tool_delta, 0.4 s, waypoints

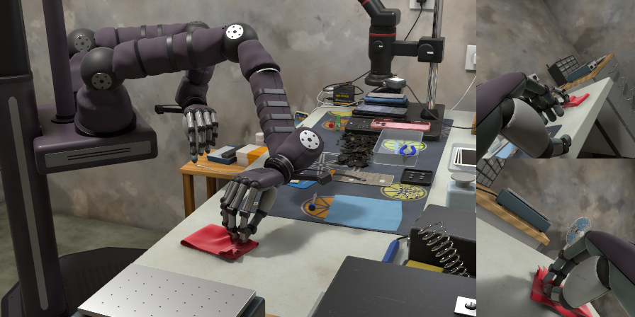R -7 540 1058, -38 79 -48, -52 -61 -59, 0, tips 15 35 140, 21 47 142, 4 46 141, -13 42 136, -28 45 121. L -117 490 1392, 7 74 -67, -18 67 72, 30, tips 15 -20 140, 21 -65 141, 4 -65 141, -13 -65 136, -27 -68 121. Camera 564, -1 34 94, 100 3 0

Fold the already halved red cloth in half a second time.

R500498493500500500514t500492499i500509499m500511499r500512499l500514500 L500500500t500499500i500500500m500500500r500500500l500500500
